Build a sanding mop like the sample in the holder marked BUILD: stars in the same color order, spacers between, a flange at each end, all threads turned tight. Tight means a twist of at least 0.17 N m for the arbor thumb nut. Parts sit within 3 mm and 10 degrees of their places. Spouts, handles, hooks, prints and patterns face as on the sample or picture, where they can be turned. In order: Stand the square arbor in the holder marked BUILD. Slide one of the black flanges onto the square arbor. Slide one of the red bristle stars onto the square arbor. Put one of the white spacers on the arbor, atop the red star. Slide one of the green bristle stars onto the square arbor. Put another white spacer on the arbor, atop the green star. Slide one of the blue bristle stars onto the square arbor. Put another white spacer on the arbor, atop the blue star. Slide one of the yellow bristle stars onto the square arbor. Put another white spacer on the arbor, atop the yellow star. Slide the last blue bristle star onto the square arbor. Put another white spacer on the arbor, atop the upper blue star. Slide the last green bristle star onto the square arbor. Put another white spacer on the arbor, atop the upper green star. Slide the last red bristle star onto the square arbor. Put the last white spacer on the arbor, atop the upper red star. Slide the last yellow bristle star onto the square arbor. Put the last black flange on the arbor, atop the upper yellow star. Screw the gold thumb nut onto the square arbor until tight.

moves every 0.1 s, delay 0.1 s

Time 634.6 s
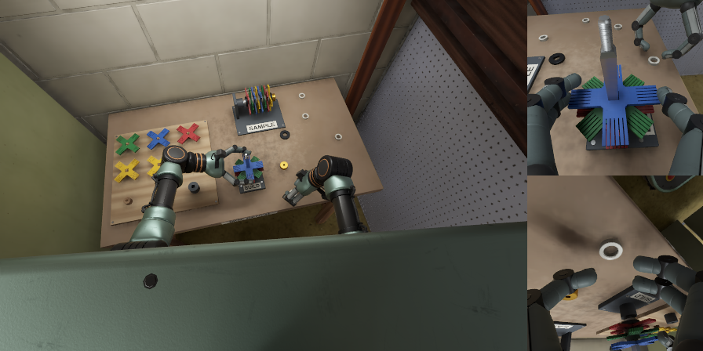C565 R523694327463592510449489415036t500473629i512526631m488525630e551624244 L485678343587547517514509401090t500556646i512455647m488442647e439621259 E496566

hold
R501505500 L500500500t500496500m500507501
R502511500 L500501500t500501500m500500501
R502514500 Lt500501500i500498500m500498500
R502513500501500501500t500506501i500496500m500496501 L500498499t500503500i500497500m500497500
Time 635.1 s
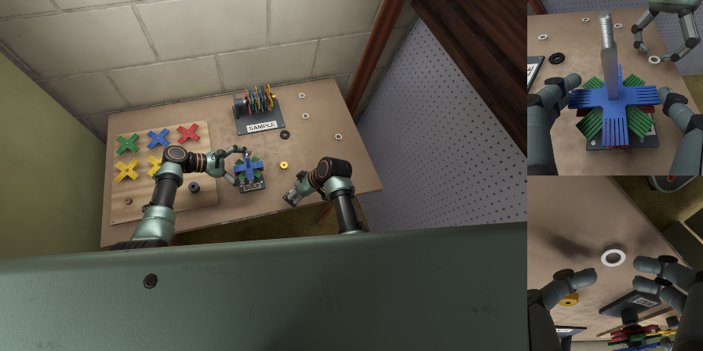C565 R524698328463592510449489415036t500473629i512526631m488525630e552624244 L485679343587547517514509401092t500557646i512455647m488441647e439621260 E496566

R501507499t500507501i500495500 L499491499500499500500t500504500i500495500m500497500
R500502498t500506500i500495500m500495500 L496483500500498501500t500507500i500487500m500493500
Ri500495500m500494500 L488478503499494504500t500507500i500483500m500493500
Rt500502500i500495500m500494500 L480475507498489507500m500497500
Ri500495500m500496500 L474473509497486509500i500492499m500501500
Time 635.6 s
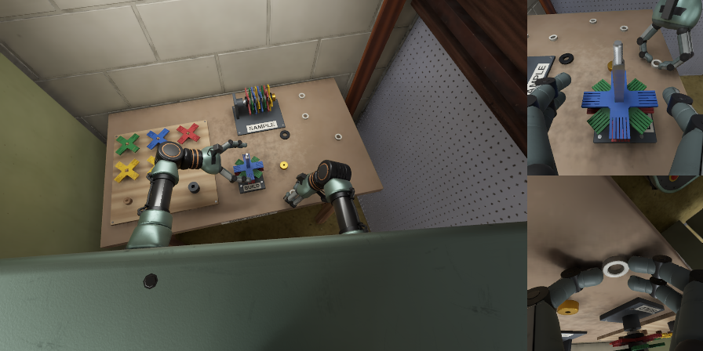C565 R524701328462592511449489415023t500480629i512520631m488519631e553624245 L481672345583551522520509402111t500565646i512440648m488433647e438622256 E496566

Rt500502500 L471470511497484509500
Rt500499499i500499499m500499499 L470470512496483509500
R500498499t500501498i500498499m500498499 L470470512495483509500
R500492499 L471470512495483509500
R501482499t500503499i500497499m500497499 L473472511495485508500
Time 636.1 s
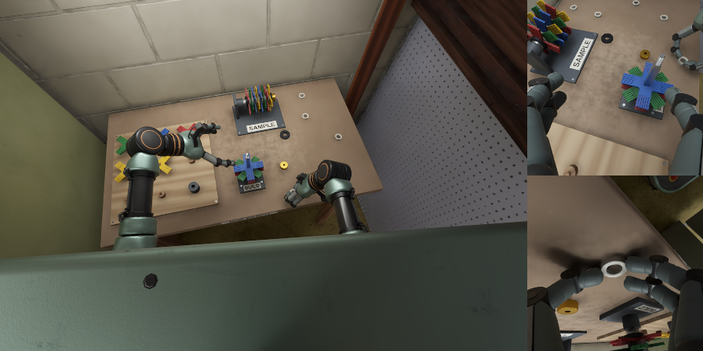C565 R524700328462592511449489415020t500480629i512518631m488516630e553624245 L467658351566565538545508411114t500566646i512435647m488435647e434623249 E496566

R506469498500497500500 L478477509496488506500
R512458496500495500500 L486486505497492504500
R517452494500493500500t500503499i500496499m500498500 L493493502498496502500
R519451493500491500500
R520451493500491500500t500504498i500495498m500498499 L501499499
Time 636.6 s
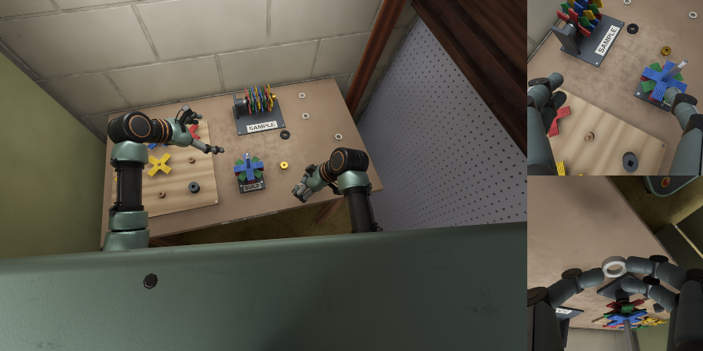C565 R530680326461592508456489411018t500480629i512518631m488513630e557624242 L456649355551573545560507420114t500566646i512435647m488435647e431622251 E496566

R520451493500491500500
R519451493499491500500t500505498i500494497m500498499
R517455494499491500500i500494498
R513465495500493500500t500504499
R509478497500496500500t500503499i500495498m500501501
